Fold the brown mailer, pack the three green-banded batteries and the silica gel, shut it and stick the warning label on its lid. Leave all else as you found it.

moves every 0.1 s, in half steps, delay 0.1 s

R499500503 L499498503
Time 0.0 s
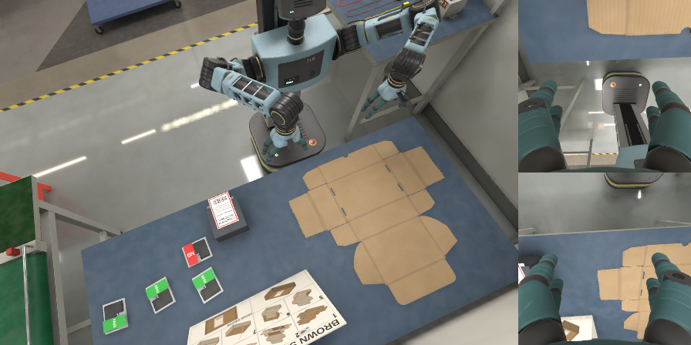C566 R506702361500600500595500532112t519434631i519566631m481566631r481434631e453668412 L599720411500600500406500467112t519566631i519434631m481434631r481566631e634679478

R499496503
R499492503e502494499 L499492503e499492498
R499482503e502484499 L498484501e499484498
R499474503e502474499 L498474501e499474498
R499464503e501464497 L498464501e499464498
R498454501e501456497 L499454503e499454498
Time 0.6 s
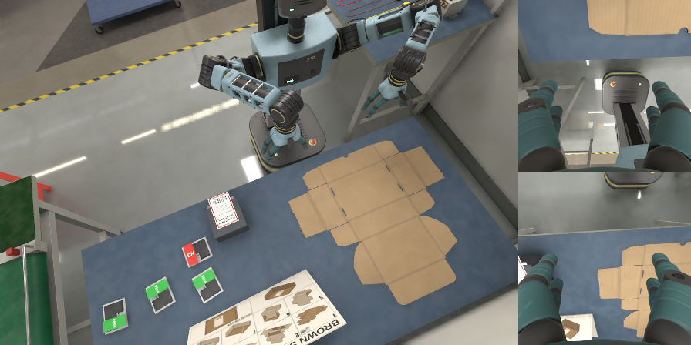C566 R506699361500600500595500532112t519434631i519566631m481566631r481434631e453666412 L599717411500600500405500467112t519566631i519434631m481434631r481566631e633677478

R498444501e503448497 L501444502e499446498
R498436501e506442498 L499434503e499442498
R499428503e508440499 L499426503e497438497
R501430502e506440499 L499430503e497440497
R501436502e504442498 L499436503e499440498
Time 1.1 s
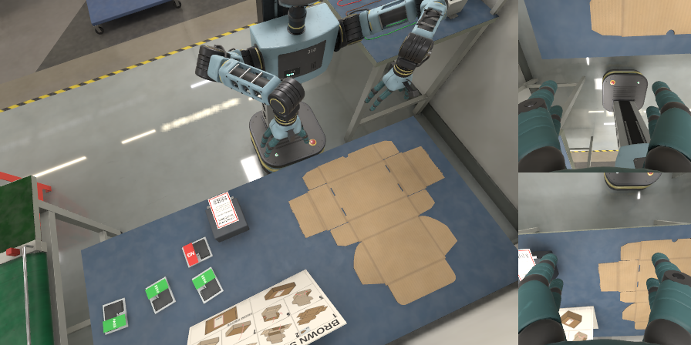C566 R506688361500600500595500532112t519434631i519566631m481566631r481434631e454656412 L599706411500600500405500467112t519566631i519434631m481434631r481566631e633667478

R499438503e504440498 L501438502e499440498
R499438503e502440499 L500440500e499440498
R499438503e502440499 L498438501e499440498
R499440503e502440499 L498440501e499440498
R499440503e502442499 L499440503e499440498
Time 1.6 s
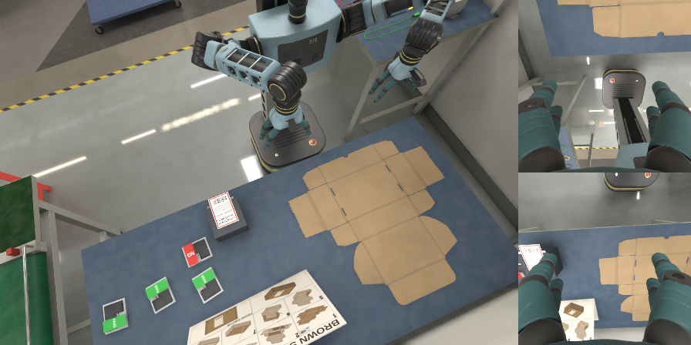C566 R506676361500600500595500532112t519434631i519566631m481566631r481434631e454644412 L599694411500600500405500467112t519566631i519434631m481434631r481566631e633655478

R499442503e502442499 L499442503e499442498
R499440503e504442498 L499440503e499442498
R499440503e504442498 L499440503e499442498
R499442503e503444497 L499442503e499442498
R498442501e501444497 L499442503e501444497
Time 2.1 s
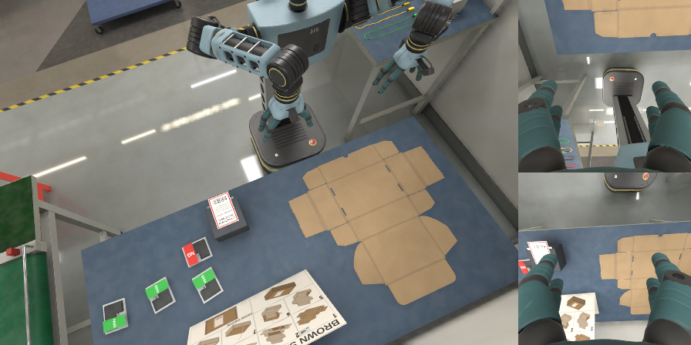C566 R506665361500600500595500532112t519434631i519566631m481566631r481434631e454633412 L599683411500600500405500467112t519566631i519434631m481434631r481566631e633644478

R498440501e503442497 L499440503e499442498
R498440501e502442499 L499440503e499442498
R499442503e502442499 L499442503e499442498
R499444503e501444497 L498442501e499442498
R499440503e504442498 L498440501e498442496
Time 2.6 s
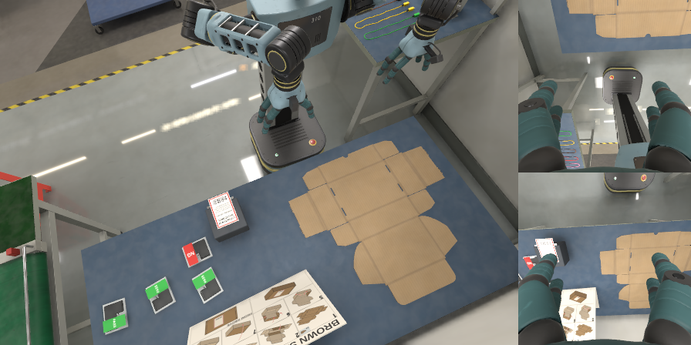C566 R506654361500600500595500532112t519434631i519566631m481566631r481434631e454622412 L599672411500600500405500467112t519566631i519434631m481434631r481566631e633633478

R499442503e503444497 L498442501e498442496
R499442503e502444499 L499442503e499444498
R499442503e504444498 L499442503e499444498
R499444503e502444499 L499444503e499444498
R499442503e503444497 L499442503e499444498
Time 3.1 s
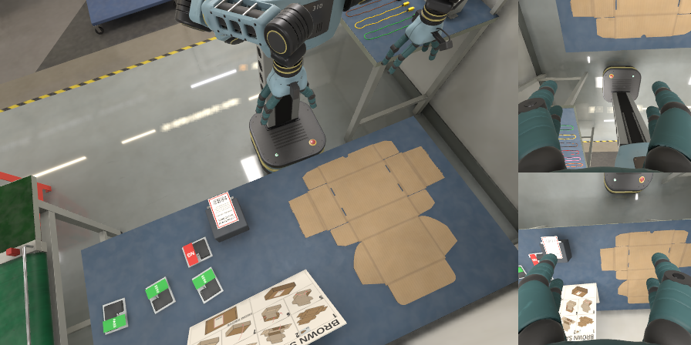C566 R506643361500600500595500532112t519434631i519566631m481566631r481434631e454611412 L599661411500600500405500467112t519566631i519434631m481434631r481566631e633622478

R499442503e501444497 L499442503e499444498
R499440503e503444497 L499440503e499442498
R499442503e502442499 L499442503e499442498
R499442503e502442499 L499442503e499442498
R499442503e502442499 L499442503e499442498
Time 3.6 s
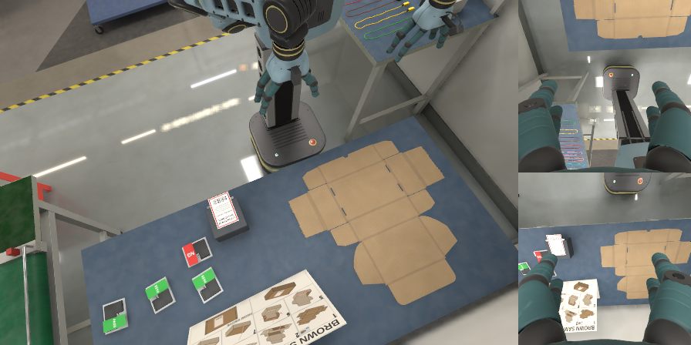C566 R506632361500600500595500532112t519434631i519566631m481566631r481434631e454600412 L599650411500600500405500467112t519566631i519434631m481434631r481566631e633611478

R499442503e503442497 L499442503e499442498
R499440503e503442497 L499440503e499442498
R499442503e501442497 L499442503e501442497
R499446503e499442498 L499446503e501442497
R499454503e497446497 L499454503e501446497
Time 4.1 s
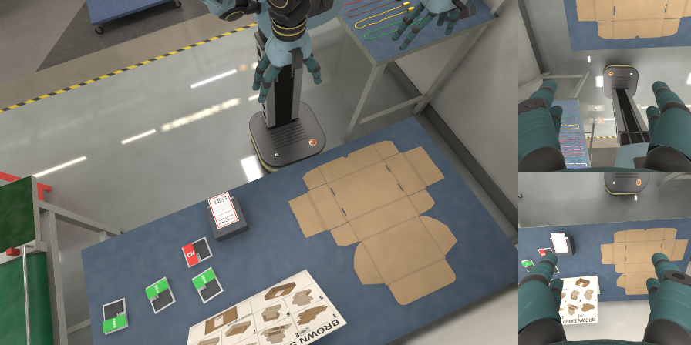C566 R506621361500600500595500532112t519434631i519566631m481566631r481434631e454589412 L599639411500600500405500467112t519566631i519434631m481434631r481566631e633600478

R499464503e499458498 L499464503e501458497
R499474503e501472497 L499474503e501472497
hold
hold
hold
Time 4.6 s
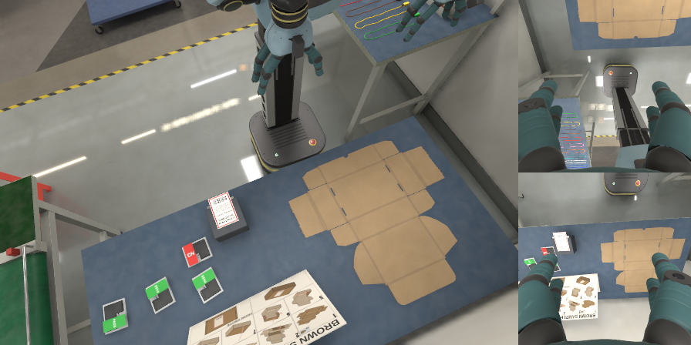C566 R506615361500600500595500532112t519434631i519566631m481566631r481434631e453581412 L599633411500600500405500467112t519566631i519434631m481434631r481566631e634592478

hold
R497498503 B501500500
B507501501
B518503504
B531505507
L507504491 B540506508
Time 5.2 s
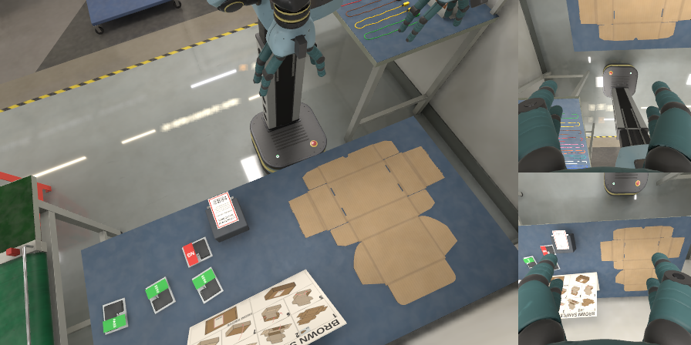C566 R508614358500600500594500533112t519434631i519566631m481566631r481434631e455581409 L601632409500600500406500467112t519566631i519434631m481434631r481566631e635592476

B543506508
B541506508
B533505507
B522503505
hold
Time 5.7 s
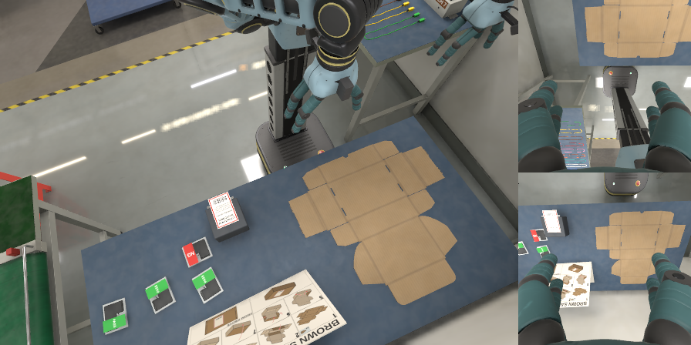C566 R523616337500600501593500536112t519434631i519566631m481566631r481434631e467581389 L614634391500600501407500464112t519566631i519434631m481434631r481566631e645592461

hold
hold
hold
hold
hold
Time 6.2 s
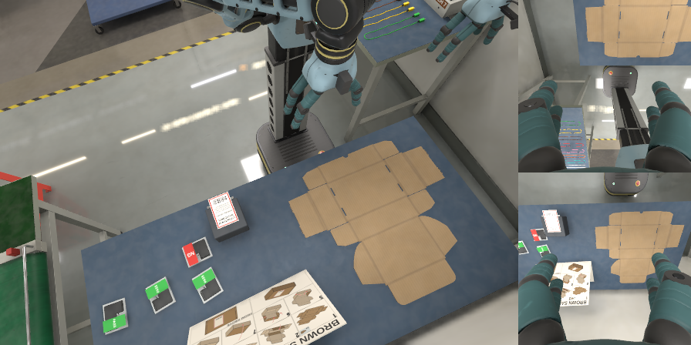C566 R523614338500600500593500536112t519434631i519566631m481566631r481434631e468581387 L614632392500600500407500464112t519566631i519434631m481434631r481566631e646592460

hold
hold
hold
hold
hold
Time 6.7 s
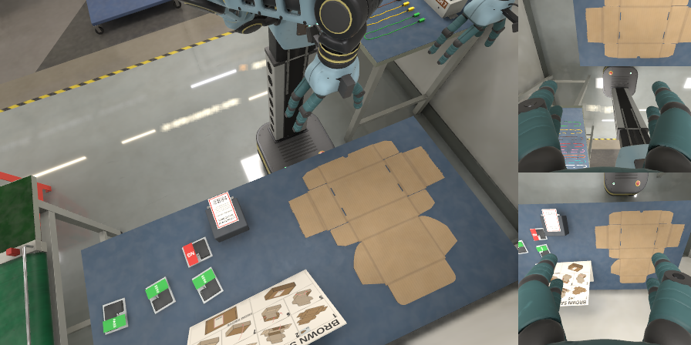C566 R523615338500600500593500536112t519434631i519566631m481566631r481434631e468581387 L614633392500600500407500464112t519566631i519434631m481434631r481566631e646592460

hold
hold
L499500498500504500500
L499504492497512499500
L499510478495524498500
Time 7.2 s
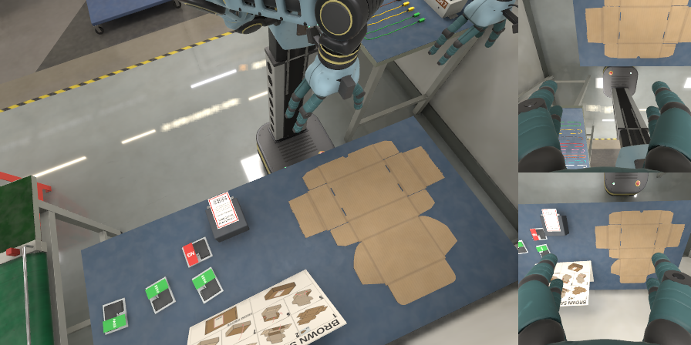C566 R523615337500600500593500536112t519434631i519566631m481566631r481434631e468581387 L614633391500600500407500464112t519566631i519434631m481434631r481566631e646592459

L501516462489540496500e503518472
L504524444487556495500e506528463
L505532430483570492500e506538454
L505542417480584489500e506546445
L502548405479598487500e507558440
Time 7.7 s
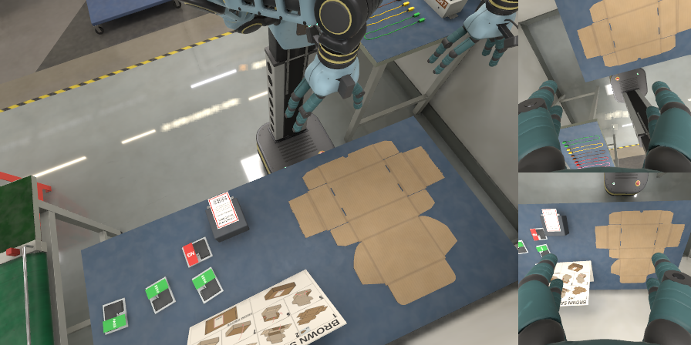C566 R523615337500600500593500536112t519434631i519566631m481566631r481434631e468581387 L615637382502600493400502495112t519566631i519434631m481434631r481566631e647595454

L503556396476608484500e505568437
L503564387473618479500e504582435
L506574384472624475500e503596437
L510584382471628469500e500608441
L516594386471628464500e497616447
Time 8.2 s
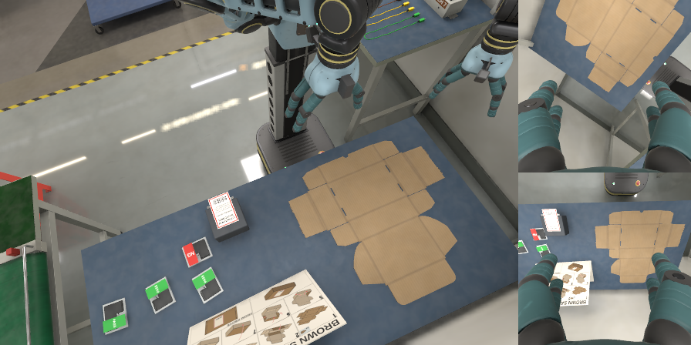C566 R523615337500600500593500536112t519434631i519566631m481566631r481434631e468581387 L616649360502597476424517563112t519566631i519434631m481434631r481566631e647608442

L521604393471626458500e493626455
Re504502498 L529614402471624454500e489630465
L538626416476618449500e486632478
L548638431479612446500e482634488
L556646447483604442500e478632499
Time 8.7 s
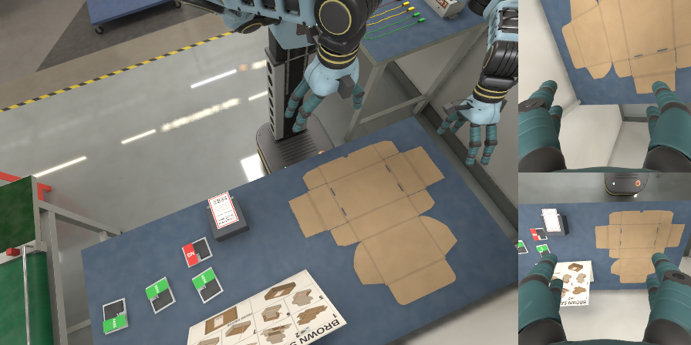C566 R523615337500600500593500536112t519434631i519566631m481566631r481434631e468580387 L621669340501591459500541591112t519566631i519434631m481434631r481566631e646631434

L564652466489596439500e472634510
L566656486495588439500e471622519
L568658505500580441500e468616527
L566654521506572443500e470602531
L563644534510564448500e469592533
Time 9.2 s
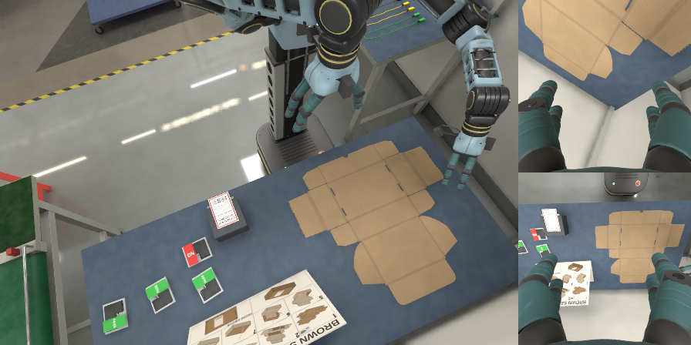C566 R523615337500600500593500536112t519434631i519566631m481566631r481434631e468581387 L633698334507588453566532568112t519566631i519434631m481434631r481566631e642655435

L555632541512556453500e471578532
L547614543513548459500e474564531
L537592540512538467500e478550525
L527568532509528476500e484536518
L517542523506516484500e489522509
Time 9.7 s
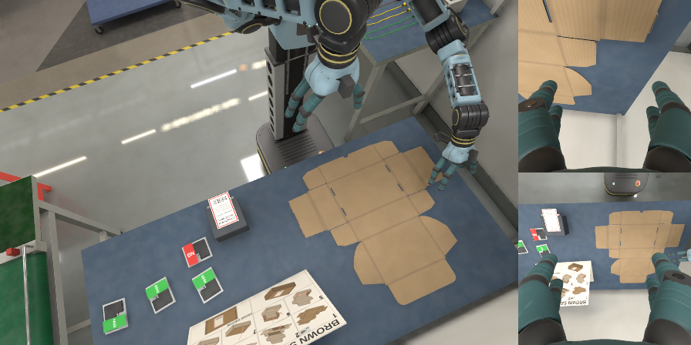C566 R523615337500600500593500536112t519434631i519566631m481566631r481434631e468581387 L643721341515588455591506542112t519566631i519434631m481434631r481566631e637669442

L508522514
hold
hold
hold
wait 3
L497496503
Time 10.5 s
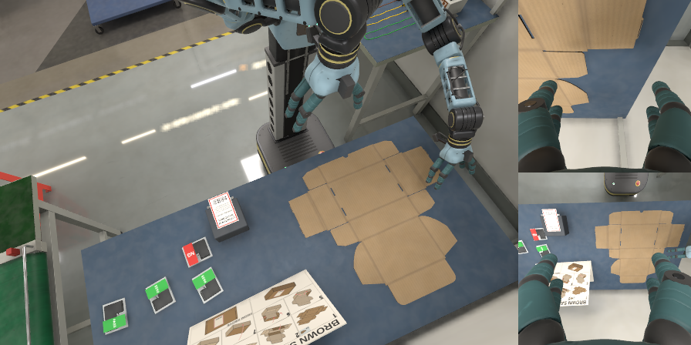C566 R523615337500600500593500536112t519434631i519566631m481566631r481434631e468581387 L644725343518588456593500537112t519566631i519434631m481434631r481566631e636672444

hold
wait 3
R502500504
R507500506501496497500
R518504507503492492500
R533506510507486486500
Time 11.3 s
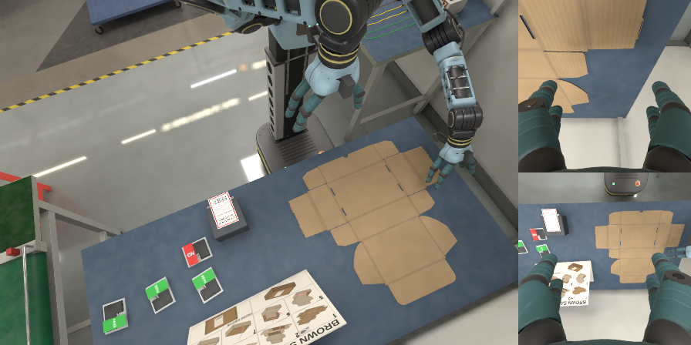C566 R524615337500600500593500536112t519434631i519566631m481566631r481434631e468581387 L644725343518588456593500537112t519566631i519434631m481434631r481566631e636672444

R547510512508480479500e506524473
R560510517512474473500e507534466
R573508523514468463500e507542460
R582504528518464455500e508548457
R588498532521460447500e506556454
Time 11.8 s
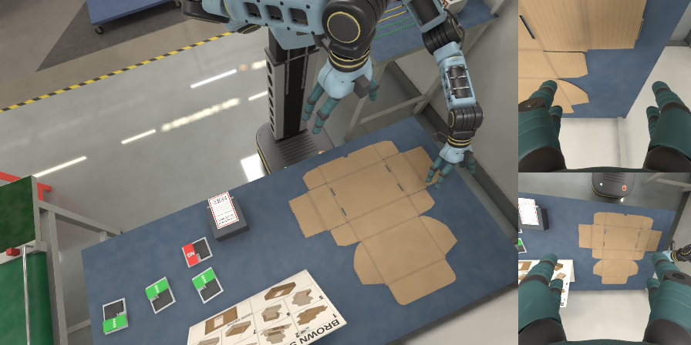C566 R533617340513599507586485548112t519434631i519566631m481566631r481434631e469585383 L644725343518588456593500537112t519566631i519434631m481434631r481566631e636672444

R588488532521460438500e506564449
R585474530523460429500e502574449
R577460526526462419500e500584450
R562444517526466410500e496592451
R541430499528472403500e491600458
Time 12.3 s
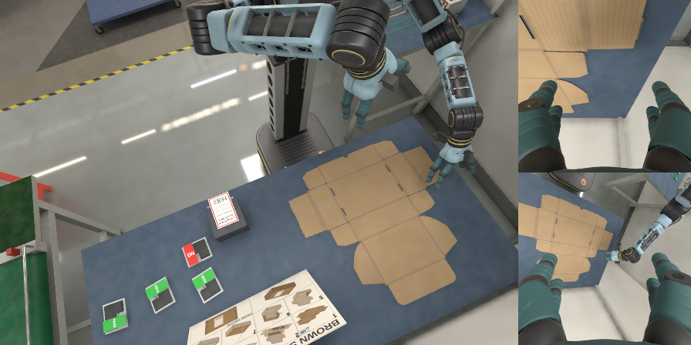C566 R551614346545585528558448563112t519434631i519566631m481566631r481434631e470597374 L644725343518588456593500537112t519566631i519434631m481434631r481566631e636672444

R515416478527480397500e490610461 L499498503
R484406454526490390500e484616468
R448402425526504384500e474622476
R411410395526518380500e466628487
R388432363528536379500e464638498 Le498500494
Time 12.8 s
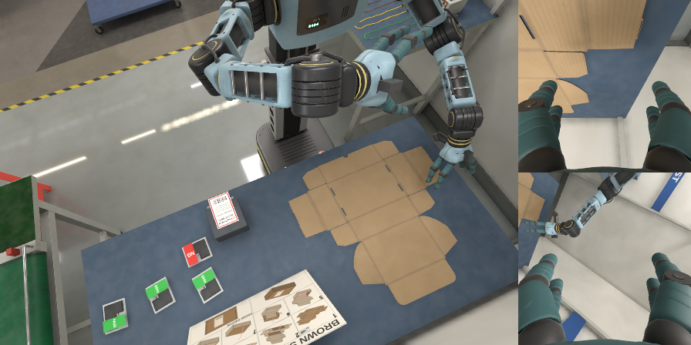C566 R555597342582534547502417556112t519434631i519566631m481566631r481434631e467616367 L644725343518588456593500537112t519566631i519434631m481434631r481566631e636672444

R404480341531556386500e469650509
R465546334540572406500e479648518
R541616353549580437500e493644525
R606676388555580467500e505634531
R644726431562576493500e512624536
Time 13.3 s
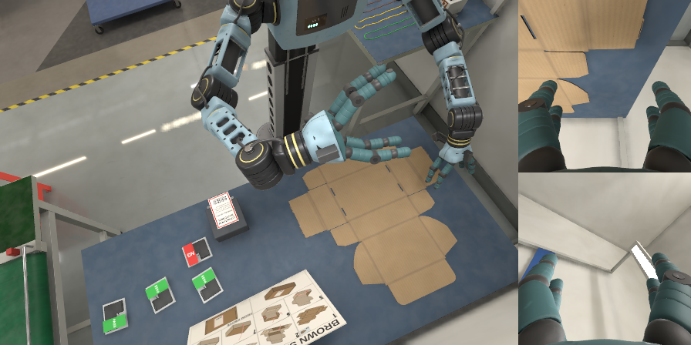C566 R543591316593469521462421548112t519434631i519566631m481566631r481434631e462643368 L644725343518588456593500537112t519566631i519434631m481434631r481566631e636672444

R651766471565572513500e516614541
R634792503564570531500e516606546
R603808521555570550500e516594547
R558810518543574573500e517580545
R508792503524572596500e518560536
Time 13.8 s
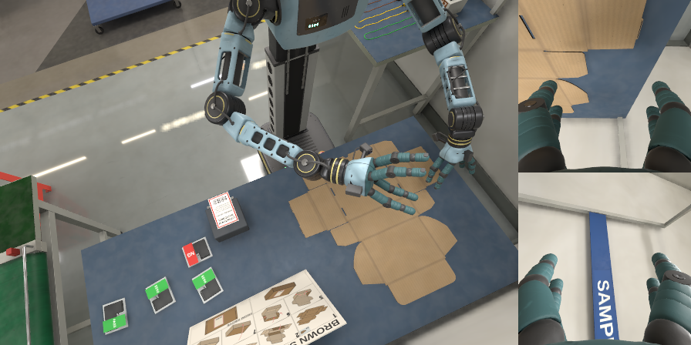C566 R569641303587475458485405526112t519434631i519566631m481566631r481434631e464665376 L644725343518588456593500537112t519566631i519434631m481434631r481566631e636672444

R464760483511560615500e519540524
R432722469503542623500e520522511
R414682463502524624500e522508501
R406650465504508618500e522500495
R407624473509496610500e523498492
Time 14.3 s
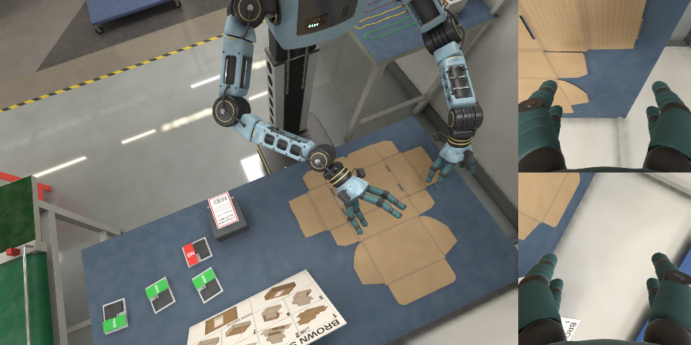C566 R564691298561531427555418512112t519434631i519566631m481566631r481434631e467673381 L644725343518588456593500537112t519566631i519434631m481434631r481566631e636672444

R411606482513486599500e523496492
R419592494517480589500e522494490
R425580504519474579500e520494491
R436570513521470569500e520496491
R444558518523468558500e519496494
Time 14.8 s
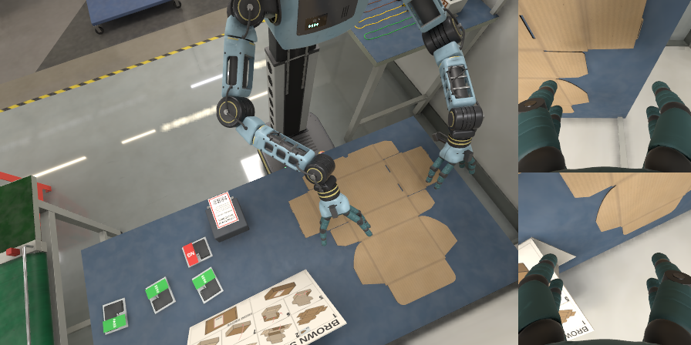C566 R547713294534567434593467514112t519434631i519566631m481566631r481434631e470673380 L644725343518588456593500537112t519566631i519434631m481434631r481566631e636672444

R452548521523468549500e517496495
R459538522521472539500e515496495
R468530523518474531500e513496494
R478522519515480524500e511496495
R484516513512484517500e512498497
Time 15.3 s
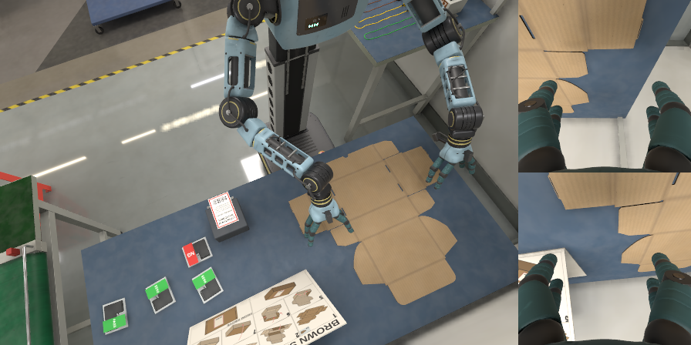C566 R537723298520584450595495530112t519434631i519566631m481566631r481434631e472672379 L644725343518588456593500537112t519566631i519434631m481434631r481566631e636672444

R490510511e509498496
hold
hold
hold
hold
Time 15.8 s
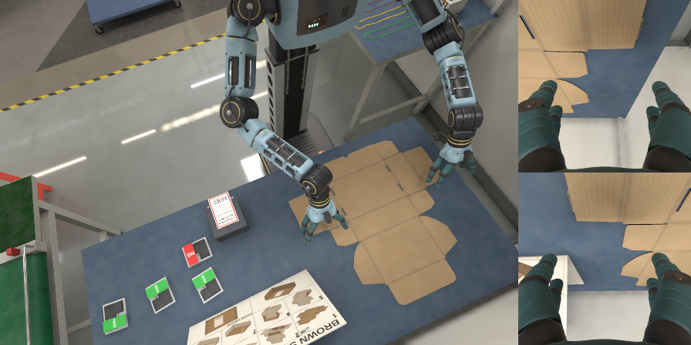C566 R535725299517588456593500537112t519434631i519566631m481566631r481434631e473672379 L644725343518588456593500537112t519566631i519434631m481434631r481566631e636672444

hold
hold
R499496503
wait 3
R498518496t500503500i500497500m500497500r500503500 L506518498t500497500i500504500m500504500r500496500
R497538488t500512500i500488500m500488500r500512500 L512538493t500488500i500512500m500512500r500488500
R496558482t500512500 L517558488500502500500t500488500i500512500m500512500r500488500
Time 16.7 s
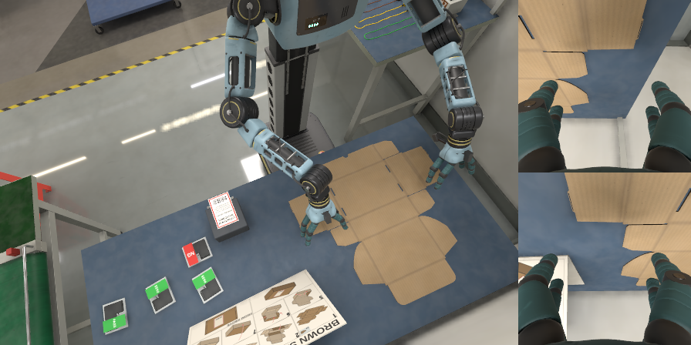C566 R535726299517588456593500537112t519435631i519565631m481565631r481435631e473672379 L644725343518588456593500537112t519565631i519435631m481435631r481565631e636672444

R497566477t500511500i500489500m500489500r500511500 L518568486t500489500i500511500m500511500r500489500
R498568479t500511500i500489500m500489500r500511500 L516568487t500489500i500511500m500511500r500489500
R497562484t500511500i500489500m500489500r500511500 L513564490t500489500i500511500m500511500r500489500
R496554491t500511500i500489500m500489500r500511500 L509554496t500489500i500511500m500511500r500489500
R497546497t500511500i500489500m500489500r500511500 L504546500t500489500i500511500m500511500r500489500
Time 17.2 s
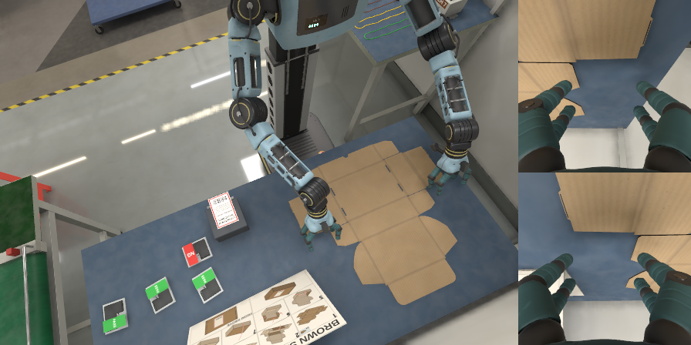C566 R535738295517588457593500537078t519454631i519548632m481548632r481452632e479673379 L648738340517588456593500537078t519546631i519452631m481452631r481548631e631673439

R498540501t500511500i500489500m500489500r500511500 L502540504t500489500i500511500m500511500r500489500
R497534503t500504500i500489500m500489500r500511500 L500534504t500496500i500511500m500511500r500489500
R499524503t500505500i500496500m500496500r500504500 L499524503t500495500i500505500m500505500r500495500
Ri500496500m500495500r500504500 L499512503t500499500i500501500m500501500r500499500
Rt500508499i500489498m500490498r500510498 Lt500491499i500511498m500510498r500490498
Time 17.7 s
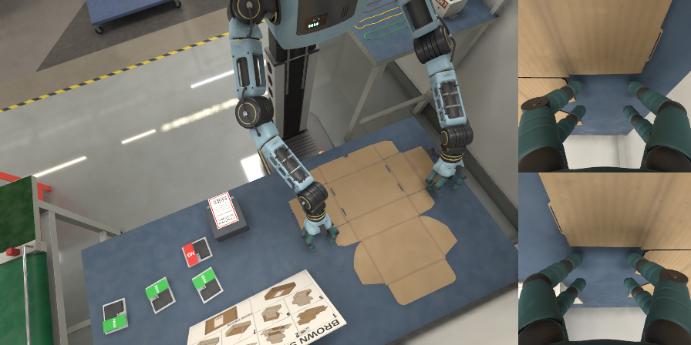C566 R534745294518588456593500537053t518466631i519535632m481534632r481466632e484673379 L648745340517588456593500537053t518535631i519466631m481467632r481533632e628674437

Rt500517496i500475494m500476494r500524494 Lt500482496i500524494m500523494r500477494
Rt500524493i500465489m500468489r500532489 Lt500474493i500536488m500534488r500466488
Rt500516496i500475493m500480494r500520494 Lt500482495i500527491m500523492r500477492
R499502503t500500501i500496499m500500501r500500501 L496504502t500498500i500505499m500502500r500498500
R498496510500498500500t500487505i500519507m500520507r500480507 L493496509t501520505i500475507m500475507r500525507
